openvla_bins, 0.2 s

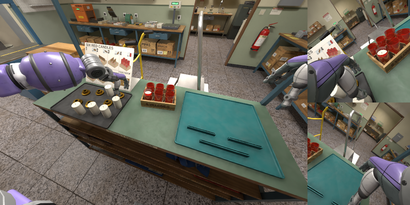R 381 -37 319, 0 70 72, 33 -68 66, 96, tips 15 -12 123, 21 106 124, 4 106 125, -13 107 122. L -178 -69 595, 1 69 72, -32 68 -65, 58, tips 15 -10 124, 24 -83 125, 6 -83 125, -10 -40 66. Base. Camera 510, 0 -70 -72

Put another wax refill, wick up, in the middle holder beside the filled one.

128 128 128 128 128 128 255 128 128 128 128 128 128 128 128 128 128 128 128 102 137 131 127 127 129 156 128 128 128 128 128 128 128 128 128 128 128 128 128 128 128
